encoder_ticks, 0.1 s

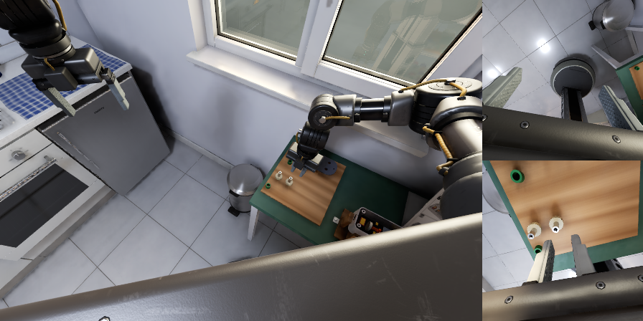R joints 74 41 -104 100 -68 -16 15, 462 -296 136, -1 0 -100, -73 -68 1, 26. L joints 127 29 -120 100 -74 29 157, 532 253 481, 0 0 -100, 0 -100 0, 110. Torso joints 896. Base. Camera 120 -12 799, 54 -10 -84, -18 -98 0
2893,2514,864,3190,1273,1871,2216,26,3492,2377,685,3186,1201,2384,3831,110,896,0,0,2048

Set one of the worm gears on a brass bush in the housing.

2858,2486,843,3125,1331,1859,2145,25,3493,2378,686,3188,1201,2384,3833,110,896,0,0,2048
